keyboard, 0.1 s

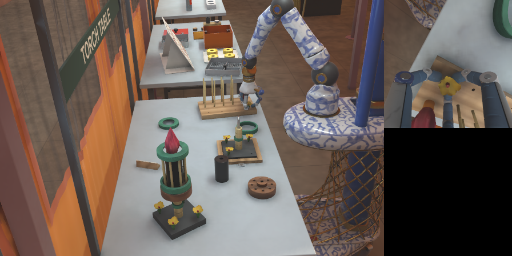R 231 953 1891, -1 100 1, -99 0 -11, 22, tips 0 -21 133, 14 8 133, -17 10 133. Base. Camera 985, -3 49 87, 100 6 0

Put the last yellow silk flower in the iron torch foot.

> x9 thumb 0 1 0 index -1 -1 0 middle 2 0 0
